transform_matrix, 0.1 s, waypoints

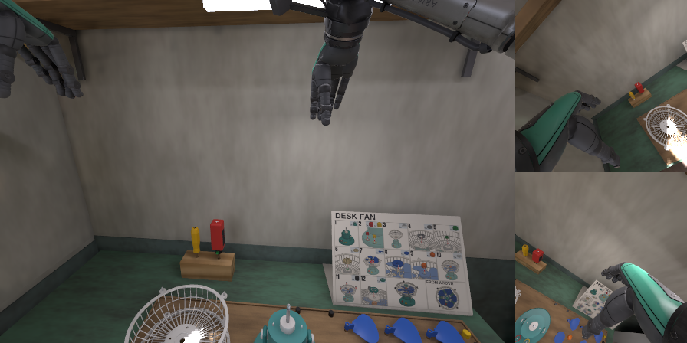R 583 -73 1437, 0 0 -100, 100 0 0, 96, tips 15 -12 123, 21 106 124, 4 106 125, -13 107 122, -28 104 102. L 461 393 1486, 1 0 -100, -100 0 -1, 96, tips 15 12 123, 21 -106 124, 4 -106 125, -13 -107 122, -28 -104 102. Base. Head 5 17. Camera 105 11 1474, 95 9 -31, 9 -100 0
right matrix: -0.001 1.000 -0.002 0.583 1.000 0.001 -0.004 -0.073 -0.004 -0.002 -1.000 1.437; gripper: 0.096; thumb: 0.015 -0.012 0.123; index: 0.021 0.106 0.124; middle: 0.004 0.106 0.125; ring: -0.013 0.107 0.122; little: -0.028 0.104 0.102
left matrix: 0.000 -1.000 0.009 0.461 -1.000 0.000 -0.004 0.393 0.004 -0.009 -1.000 1.486; gripper: 0.096; thumb: 0.015 0.012 0.123; index: 0.021 -0.106 0.124; middle: 0.004 -0.106 0.125; ring: -0.013 -0.107 0.122; little: -0.028 -0.104 0.102
base: 0.000 0.000 0.000
head: 0.091 0.295

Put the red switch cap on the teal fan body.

right matrix: 0.001 1.000 -0.001 0.582 1.000 -0.001 0.000 -0.076 0.000 -0.001 -1.000 1.438
left matrix: 0.000 -1.000 0.003 0.460 -1.000 0.000 -0.001 0.391 0.001 -0.003 -1.000 1.487
base: 0.010 0.041 -0.027
